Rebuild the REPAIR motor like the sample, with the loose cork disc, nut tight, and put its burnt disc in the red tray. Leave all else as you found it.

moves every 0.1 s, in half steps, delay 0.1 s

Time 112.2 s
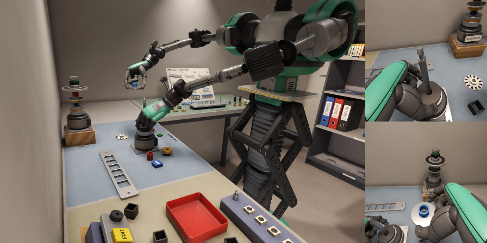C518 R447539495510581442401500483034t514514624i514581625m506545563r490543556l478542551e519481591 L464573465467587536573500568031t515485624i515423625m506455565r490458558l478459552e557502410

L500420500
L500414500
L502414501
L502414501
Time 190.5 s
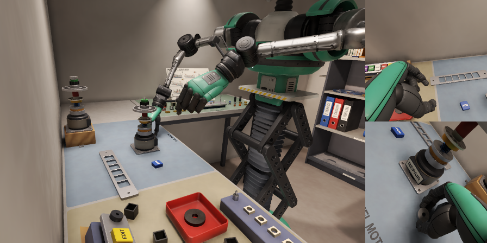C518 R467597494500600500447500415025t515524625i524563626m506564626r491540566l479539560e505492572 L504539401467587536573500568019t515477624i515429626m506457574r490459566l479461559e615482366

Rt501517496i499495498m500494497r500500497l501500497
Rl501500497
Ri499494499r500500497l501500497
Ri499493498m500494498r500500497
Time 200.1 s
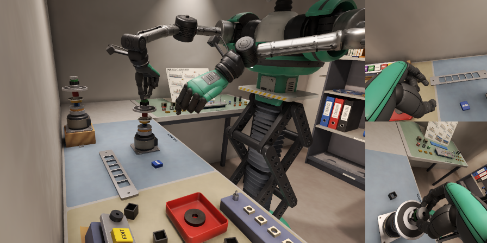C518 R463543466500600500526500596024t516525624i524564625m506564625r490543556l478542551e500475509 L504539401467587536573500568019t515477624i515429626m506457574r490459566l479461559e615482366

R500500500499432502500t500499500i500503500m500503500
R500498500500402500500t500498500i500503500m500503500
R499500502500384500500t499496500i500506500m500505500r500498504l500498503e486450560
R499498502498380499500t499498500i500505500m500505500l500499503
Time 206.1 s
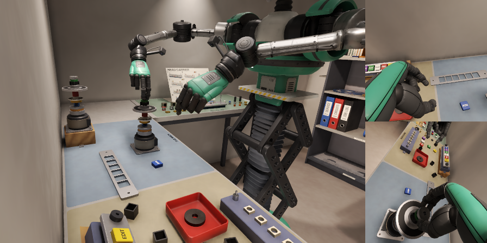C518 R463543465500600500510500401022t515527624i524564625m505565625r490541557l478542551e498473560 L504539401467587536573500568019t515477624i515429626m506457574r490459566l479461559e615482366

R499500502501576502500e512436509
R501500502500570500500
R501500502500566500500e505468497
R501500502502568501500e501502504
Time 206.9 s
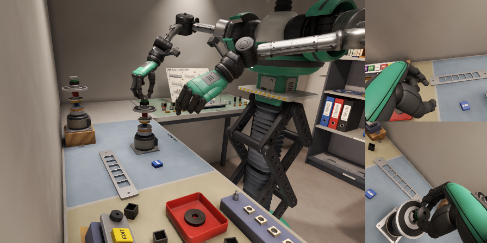C518 R463543465500600500418500443022t515528624i524564626m505565625r490542556l478542550e498469558 L504539401467587536573500568019t515477624i515429626m506457574r490459566l479461559e615482366

R499500502502614501500
R501500502502616501500e481506402
R501500502504614501500
R501500502502614501500e494504393
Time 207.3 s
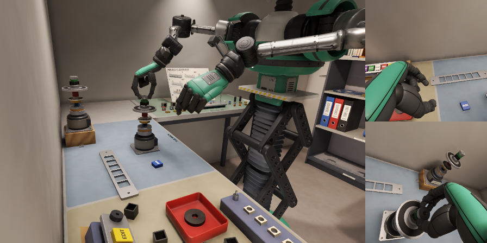C518 R463543465500600499402500518022t516527624i524564626m505564625r490542556l478542550e495471541 L504539401467587536573500568019t515477624i515429626m506457574r490459566l479461559e615482366

R501500502502614501500
R499498502502614501500e506520408
R501500502502614499500e511524414
R501500502501612498500e516508419
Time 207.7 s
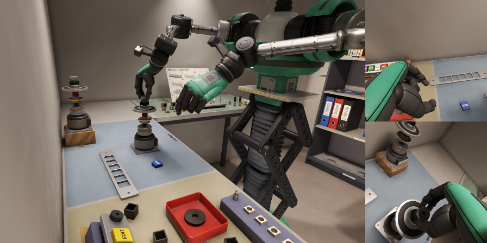C518 R462543465500600500444500583022t516527624i524564625m505564625r490542556l478542550e496474522 L504539401467587536573500568019t515477624i515429626m506457574r490459566l479461559e615482366

R501500502500612500500t500516496i498491497r500501500e521492423
R499500502502612501500
R499498502502586501500
R501500502500544500500
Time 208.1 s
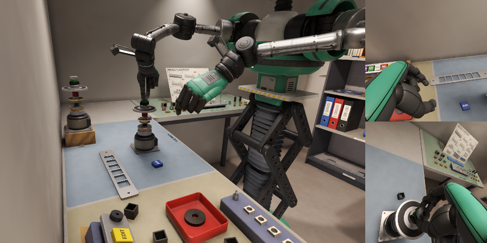C518 R463543465500600501518499598022t515527624i524563625m505564625r490543556l478542550e500476509 L504539401467587536573500568019t515477624i515429626m506457574r490459566l479461559e615482366

hold
hold
hold
R500500500500496500500t500512497i499495498m500496498
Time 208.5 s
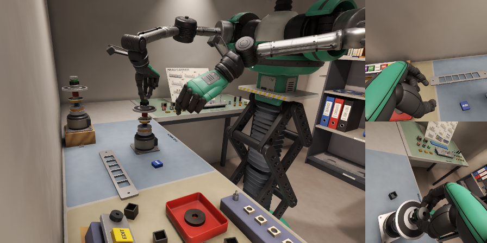C518 R463543465500600500529500596022t515526624i524563625m505563625r490543556l478542550e500477508 L504539401467587536573500568019t515477624i515429626m506457574r490459566l479461559e615482366

R500500500498492499500t500503500i500498500m500499500e498490499
R502500501498482499500t500499500i500501500m500501500
R501498502500466500500t500498500i500501500m500501500
R499500502500432500500t499498500i500502500m500502500
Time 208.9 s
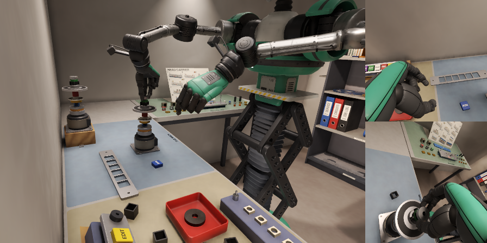C518 R463543465500600500517500598025t516524625i524565625m505564625r490543556l478542550e500475509 L504539401467587536573500568019t515477624i515429626m506457574r490459566l479461559e615482366

R498498501499402502500t500498500i500502500m500503500
R500498500498386499500t500496500i500506500m500506500r500499502l500499501e487450563
R500498500500382500500t500497500l500499503
R499498502500382500500t500499500m501504500r500498506l501498506
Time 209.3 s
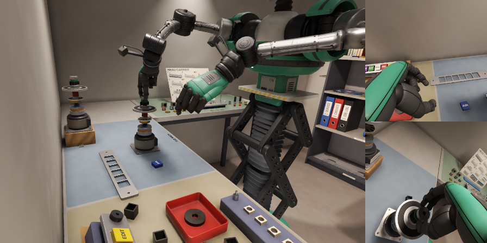C518 R462543465500600500447500585034t515521625i524570625m505570625r490542557l478541552e497466521 L504539401467587536573500568019t515477624i515429626m506457574r490459566l479461559e615482366

R502500501500382500500r500499504l500499504e495464586
R502500501498384499500
R502500501498384499500r500500502l500500502e504478599
R502498501498382499500e507498610
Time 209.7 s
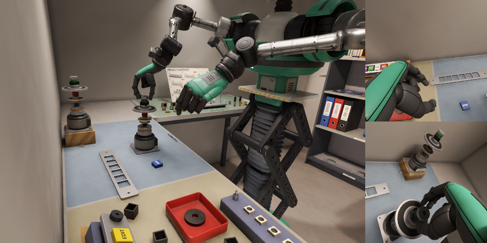C518 R462543465500600500402500519035t515521625i524571625m506571625r490541562l478540556e496461539 L504539401467587536573500568019t515477624i515429626m506457574r490459566l479461559e615483366

R502498501500382500500r500500502
R501500502500388500500r500500502l501500502
R499500502498392499500r500500502
R498500499498404499500r500500502
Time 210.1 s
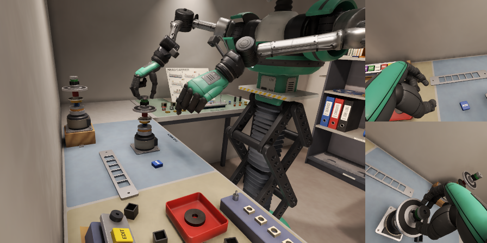C518 R463543466500600501413500451035t515521625i524571625m506572625r490541564l478540558e498462554 L504539401467587536573500568019t515477624i515429626m506457574r490459566l479461559e615482366

R496498501498420499500l500499501
R496498501498430499500r500499501
R496498501498432499500e500530515
R498498499498430499500e497556512 Le500502500
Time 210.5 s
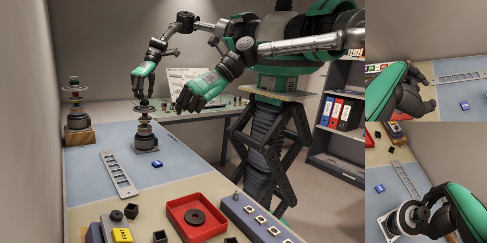C518 R463543465499600501458500409035t515521625i524571625m506572625r490540566l478539560e500466562 L504539401467587536573500568019t515477624i515429626m506457574r490459566l479461559e615482366

R498500499500428500500e495570505
R498500501500424500500e492574490
R500500500500410500500e487574465
R500500500498394499500
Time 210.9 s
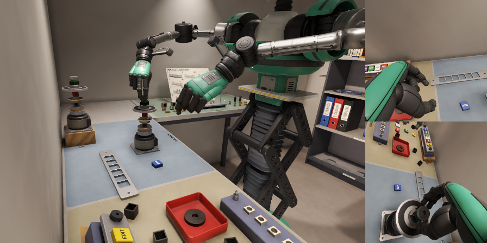C518 R462543466500600501511501401035t515521625i524571625m506572625r490540566l478539560e498480560 L504538401467587536573500568019t515477624i515429626m506457574r490459566l479461559e615482366

R501500498498386499500
R499496498498382499500
R501498498500380500500
R500500500499380502500e497492358
